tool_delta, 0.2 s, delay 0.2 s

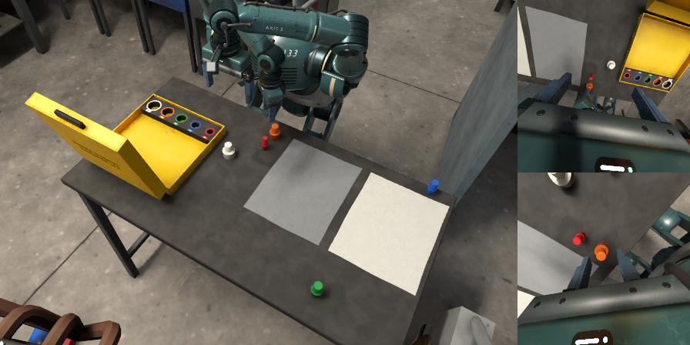R 35 931 940, -1 100 0, -28 0 96, 46. L -74 707 794, 0 100 0, -86 0 51, 110. Base. Camera 1046, 0 80 60, 100 0 0

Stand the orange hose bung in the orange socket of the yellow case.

R483493511501500505500 L500500500 B500500500
